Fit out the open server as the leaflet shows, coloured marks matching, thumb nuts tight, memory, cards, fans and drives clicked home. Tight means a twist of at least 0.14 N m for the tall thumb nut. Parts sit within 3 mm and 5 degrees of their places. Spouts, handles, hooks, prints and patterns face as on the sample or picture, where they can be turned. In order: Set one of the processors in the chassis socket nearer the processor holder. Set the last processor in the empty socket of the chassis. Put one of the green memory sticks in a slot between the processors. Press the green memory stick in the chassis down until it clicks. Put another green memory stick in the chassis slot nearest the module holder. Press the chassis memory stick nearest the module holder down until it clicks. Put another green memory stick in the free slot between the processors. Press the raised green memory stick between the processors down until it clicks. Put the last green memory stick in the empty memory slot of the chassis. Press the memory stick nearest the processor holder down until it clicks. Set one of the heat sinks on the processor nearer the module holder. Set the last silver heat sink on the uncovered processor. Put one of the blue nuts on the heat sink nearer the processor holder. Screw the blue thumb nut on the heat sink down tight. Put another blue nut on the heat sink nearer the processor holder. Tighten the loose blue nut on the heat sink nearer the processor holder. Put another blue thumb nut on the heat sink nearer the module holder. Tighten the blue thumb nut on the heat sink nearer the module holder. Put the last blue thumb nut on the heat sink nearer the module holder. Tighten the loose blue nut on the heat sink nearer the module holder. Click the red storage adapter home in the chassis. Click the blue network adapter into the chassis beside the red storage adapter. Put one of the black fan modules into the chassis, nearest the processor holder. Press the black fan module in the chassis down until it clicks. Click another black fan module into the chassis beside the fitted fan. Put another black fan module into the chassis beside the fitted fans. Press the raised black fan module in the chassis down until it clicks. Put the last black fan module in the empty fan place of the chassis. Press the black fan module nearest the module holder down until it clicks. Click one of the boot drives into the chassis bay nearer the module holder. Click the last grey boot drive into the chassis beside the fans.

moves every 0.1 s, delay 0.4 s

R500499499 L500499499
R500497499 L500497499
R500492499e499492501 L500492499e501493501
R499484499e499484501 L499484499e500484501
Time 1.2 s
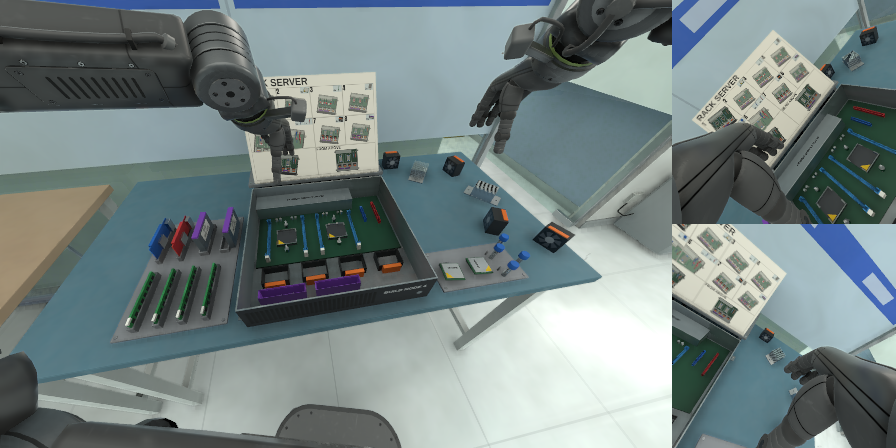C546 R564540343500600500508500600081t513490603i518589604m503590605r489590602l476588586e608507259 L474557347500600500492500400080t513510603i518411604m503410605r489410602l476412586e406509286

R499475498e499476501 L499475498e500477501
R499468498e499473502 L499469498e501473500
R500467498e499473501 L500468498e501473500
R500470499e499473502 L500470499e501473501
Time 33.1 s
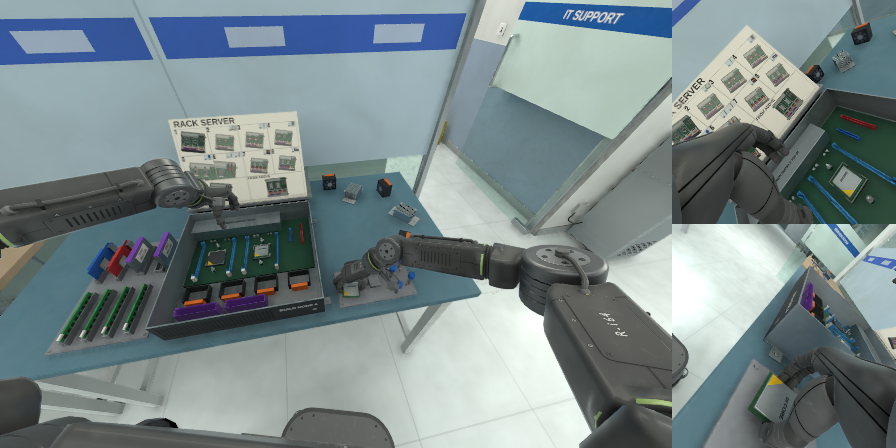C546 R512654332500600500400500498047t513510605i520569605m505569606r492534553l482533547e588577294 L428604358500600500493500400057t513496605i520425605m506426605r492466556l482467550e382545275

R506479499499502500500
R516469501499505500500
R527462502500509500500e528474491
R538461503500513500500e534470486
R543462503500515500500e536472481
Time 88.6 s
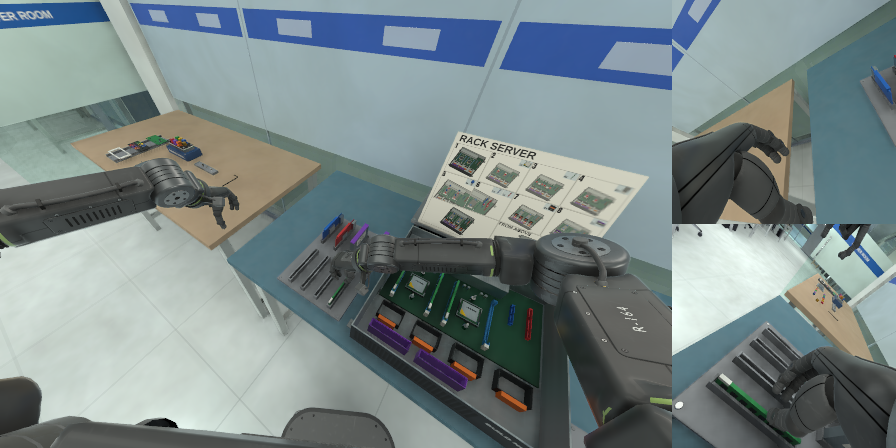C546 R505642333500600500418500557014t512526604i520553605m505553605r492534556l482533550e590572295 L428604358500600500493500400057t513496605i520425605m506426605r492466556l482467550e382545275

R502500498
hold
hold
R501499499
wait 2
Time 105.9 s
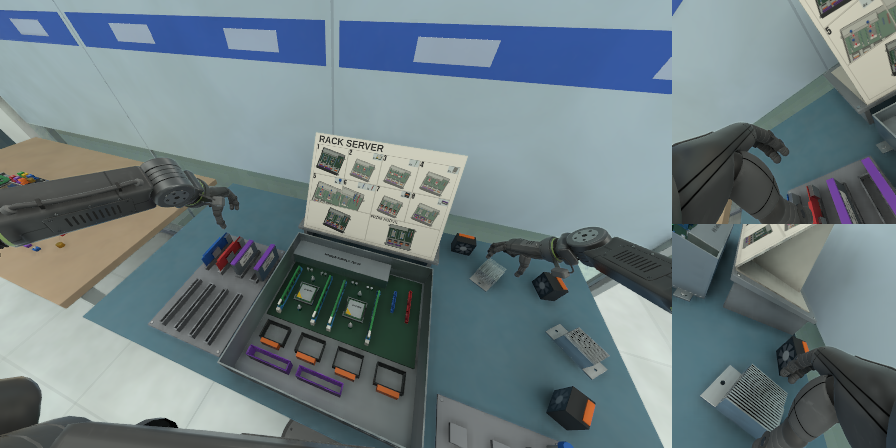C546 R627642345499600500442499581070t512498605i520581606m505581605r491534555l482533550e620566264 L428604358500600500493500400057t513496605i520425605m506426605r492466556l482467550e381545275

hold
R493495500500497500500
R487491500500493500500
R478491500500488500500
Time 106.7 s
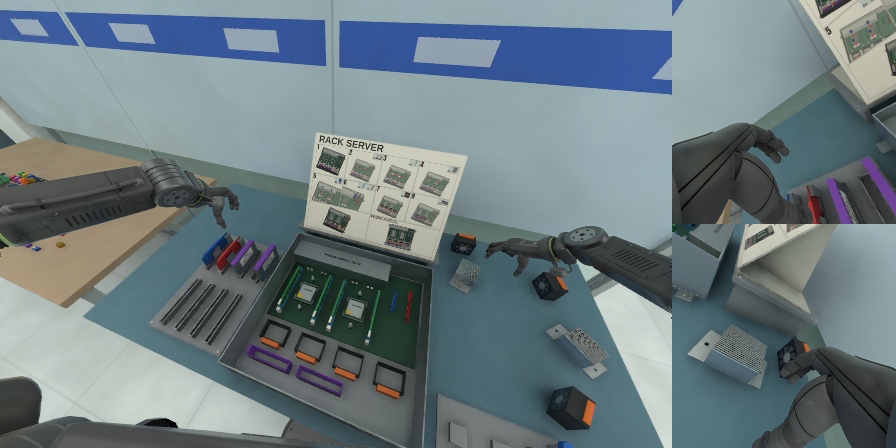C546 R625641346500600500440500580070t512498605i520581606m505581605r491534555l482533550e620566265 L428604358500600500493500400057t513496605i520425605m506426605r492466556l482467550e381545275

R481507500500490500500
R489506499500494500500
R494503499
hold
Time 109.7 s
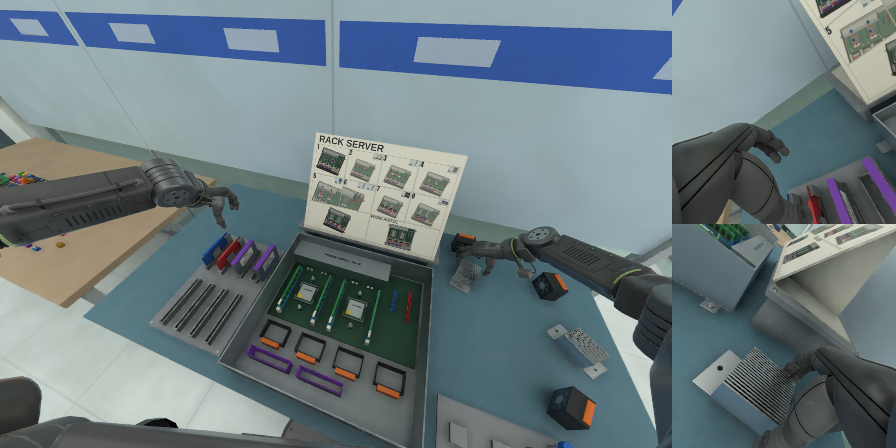C546 R608651349500600500423500564065t513501605i520578606m505578605r491534555l482533550e614572273 L428604358500600500493500400057t513496605i520425605m506426605r492466556l482467550e381545275

Rt500503500i500502500
Rt500503500i500502500
Rt500503500
Rt500503500i500501500
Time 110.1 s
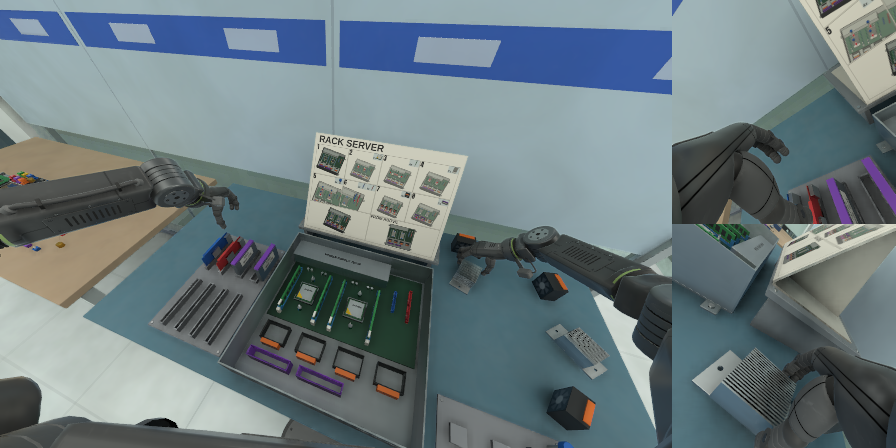C546 R608651349500600500423500564059t513504605i520574606m505577605r491534555l482533550e614572273 L428604358500600500493500400057t513496605i520425605m506426605r492466556l482467550e381545275

Rt500499500
Rt500507500i500496500m500496500
Rt501518498i499490500m500490499r500500498l500500498
Rt502529494i499485499m500485497l501500498
Rt502528494r500500497
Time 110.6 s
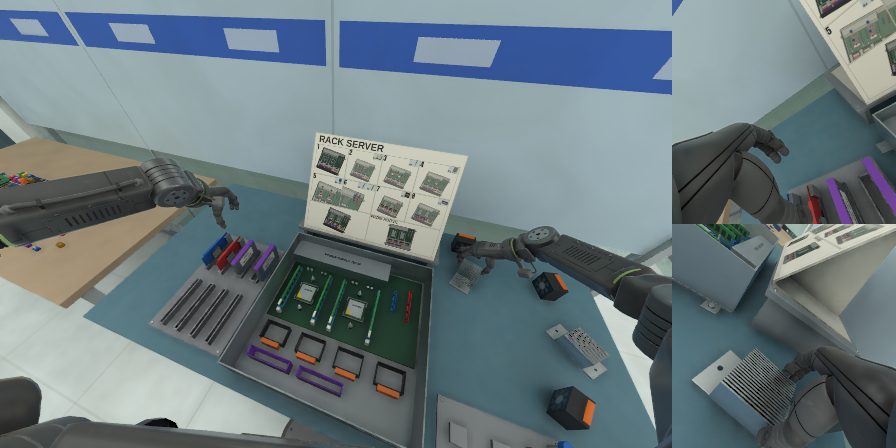C546 R608651349500600500423500564057t513507605i520576606m505577605r491534555l482533550e614572273 L428604358500600500493500400057t513496605i520425605m506426605r492466556l482467550e381545275

Rt502530492i499483498m499484497l501501498
Ri499482498r500500498
R500499499r500500498l500500498
Rr500500498l500500498
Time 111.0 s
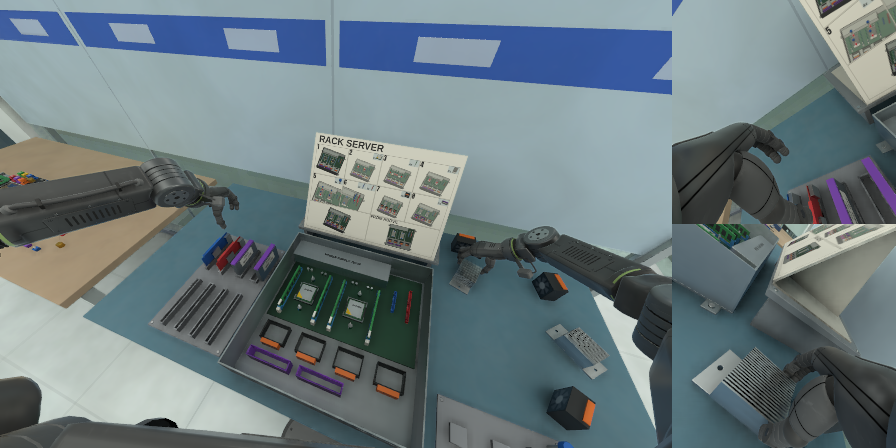C546 R608651349500600500423500564051t513511605i520574605m506574605r491534553l482533548e614572273 L428604358500600500493500400057t513496605i520425605m506426605r492466556l482467550e381545275

hold
R500496499i499483498r500501498l500500498
R499484499
R499468499
R500450499r500501498l500501499
R500437498e515465487
R499429498
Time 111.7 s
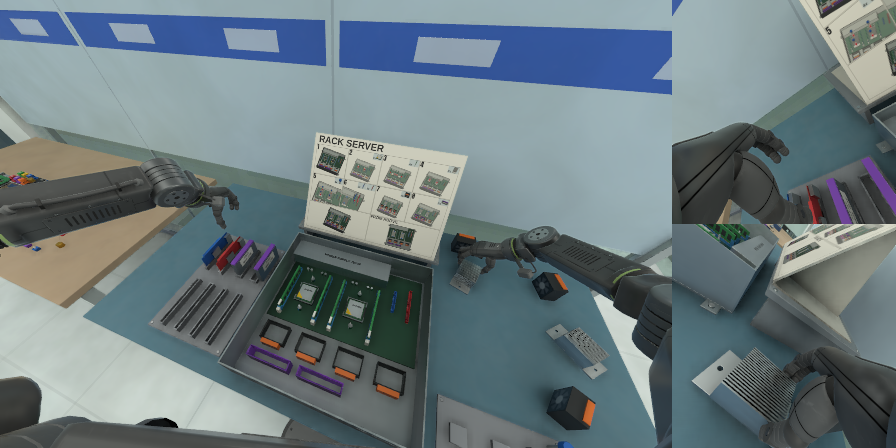C546 R608650349500600500423500564050t512510604i520573605m505573605r492534549l482534544e613572273 L428604358500600500493500400057t513496605i520425605m506426605r492466556l482467550e381545275

R498427498
R494428498
R489430497
R479433496500499500500e504475491
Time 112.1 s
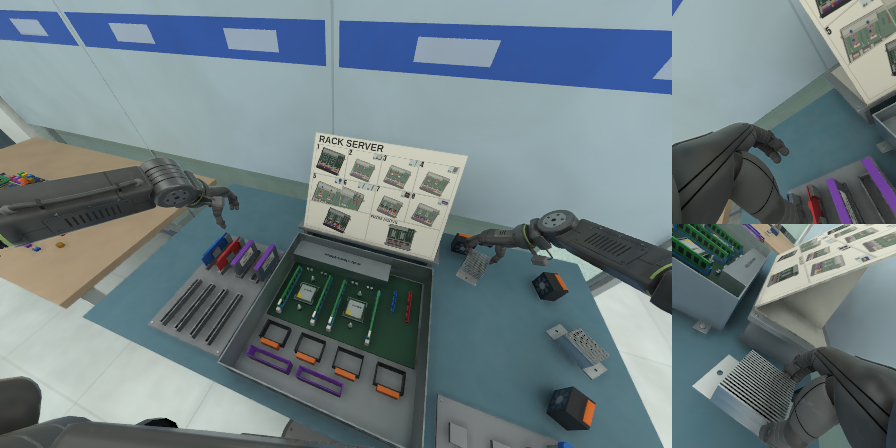C546 R608634349500600500423500564050t512510604i520573605m505573605r492535547l482535543e618564269 L428604358500600500493500400057t513496605i520425605m506426605r492466556l482467550e381545275

R469437494500497500500e503477493
R457446492500496500500e501480496
R447456491500496501500e499484500
R439469490500495501500e497487504
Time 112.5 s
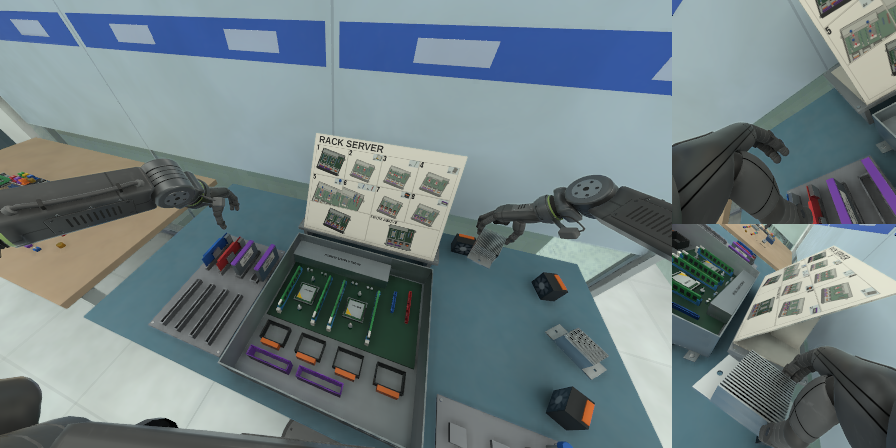C546 R606611349500600500423500564050t512510604i520573605m505573605r492535547l482535543e622554264 L428604358500600500493500400057t513496605i520425605m506426605r492466556l482467550e381545275

R434479489500495501500e494487510
R431488488499494501500
R430494488499494501500
R430497488500494501500
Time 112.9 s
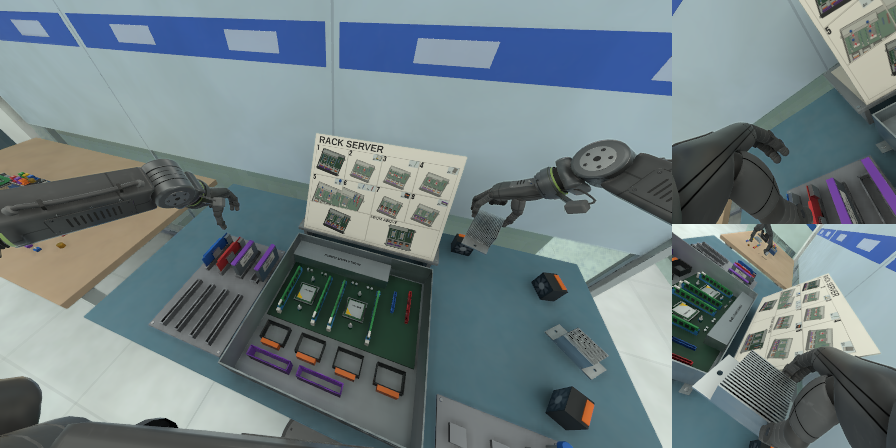C546 R592593347501600500421500561050t512510604i520573605m505573605r492535547l482535543e623547261 L428604358500600500493500400057t513496605i520425605m506426605r492466556l482467550e381545275

R430499488500494501500
R430499488500494501500e482490527
R430499488500495501500e478488530
R430499488500495501500e474486532
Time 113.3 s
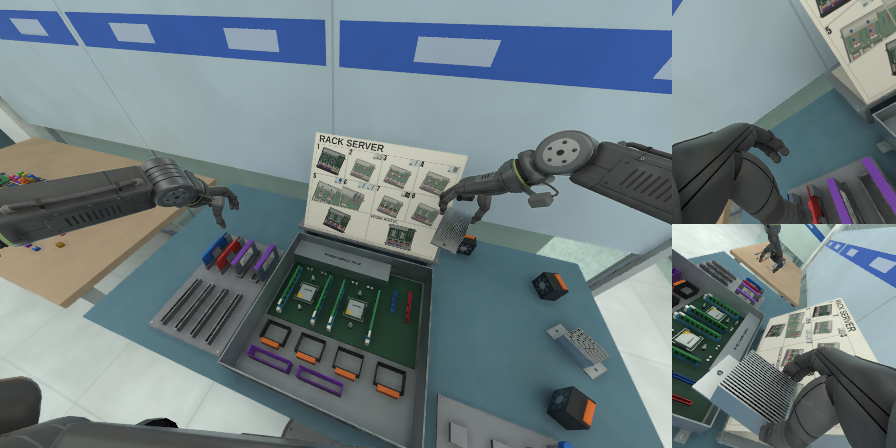C546 R568589343501600500417501555050t512510604i520573605m505573605r492535547l482535543e621542264 L428604358500600500493500400057t513496605i520425605m506426605r492466556l482467550e381545275

R430499488500495501500e470489534
R430499488500494501500e465487535
R430499488500494501500t504531493r500501500
R431499488500494500500
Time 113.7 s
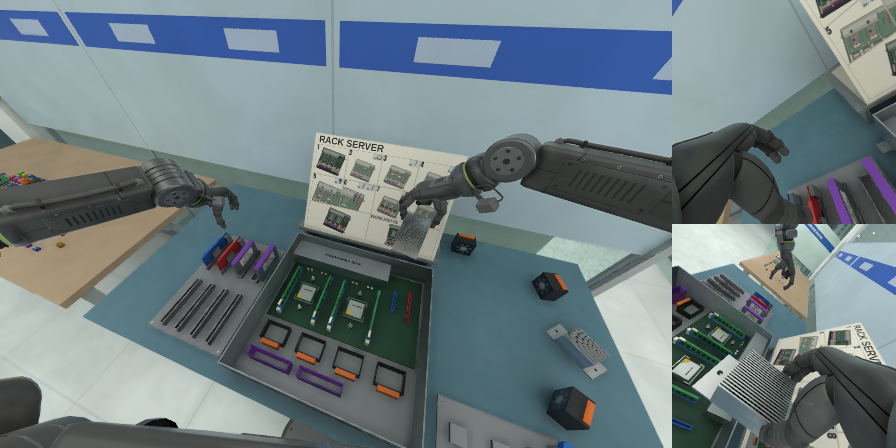C546 R545589339500600500413500550050t512510604i520573605m505573605r492535547l482535543e616539273 L428604358500600500493500400057t513496605i520425605m506426605r492466556l482467550e381545275

R431501488500495501500
R432506488500495501500e452494531
R433514488500495501500e448498530
R438525489500495501500e447505528
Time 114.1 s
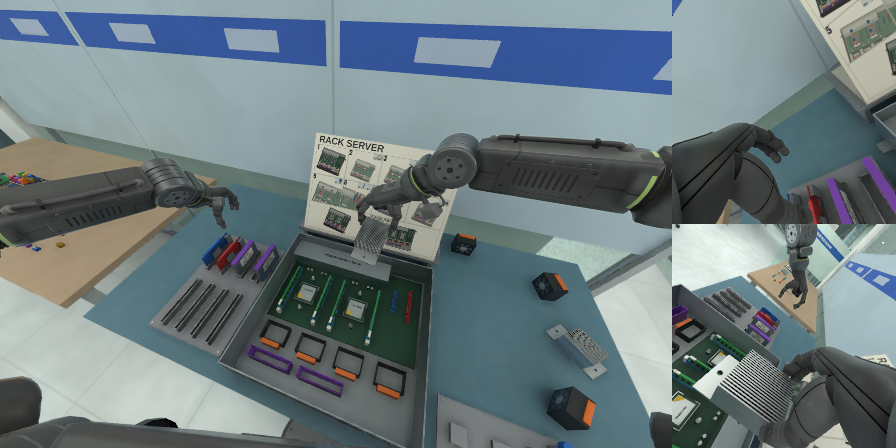C546 R521589336500600500410500544050t513510605i520573605m505573605r492536547l482535543e605535284 L428604358500600500493500400057t513496605i520425605m506426605r492466556l482467550e382545275

R444535490501495501500e449514525
R454546492501496501500e455522521
R464555493500497501500e460530518
R476562495500498501500e469535514
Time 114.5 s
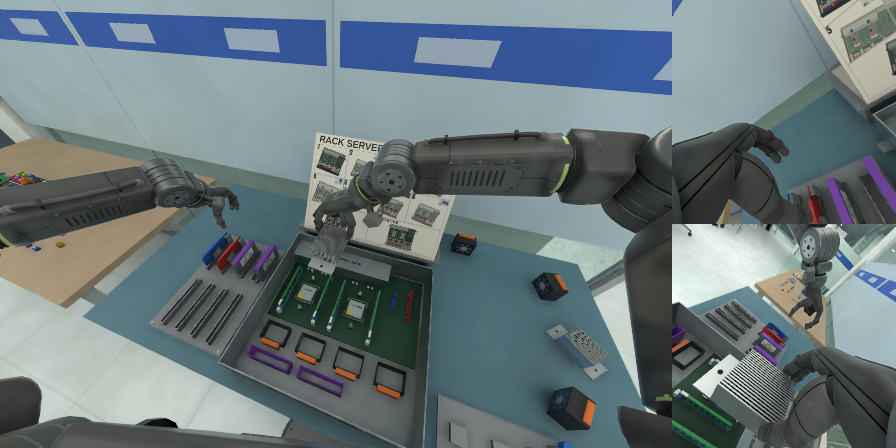C546 R497592332501600500408501538050t513510605i520573605m505573605r492536547l482535543e589532295 L428604358500600500493500400057t513496605i520425605m506426605r492466556l482467550e382545275

R486566497e475541511
R494567498e484545507
R498564499t501531492m500486498e490553503
R501555498
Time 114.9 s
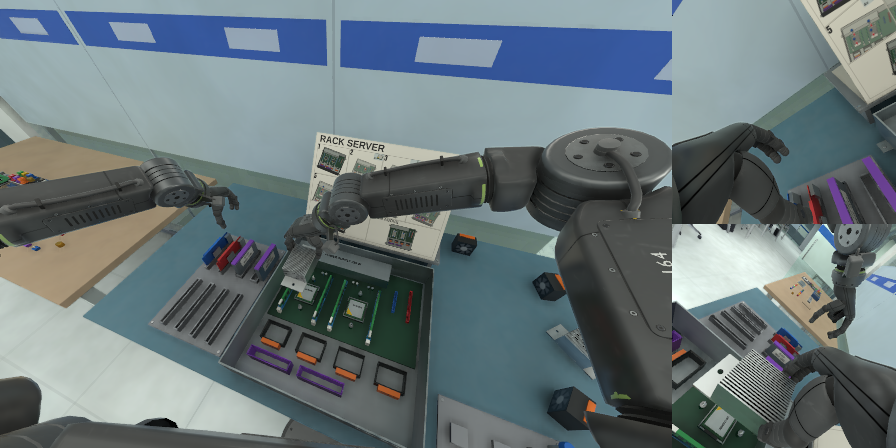C546 R482608329501600500406501534050t513510605i520573605m505573605r492536547l482535543e573537302 L428604358500600500493500400057t513496605i520425605m506426605r492466556l482467550e382545275

R502541499
R502524499
hold
hold
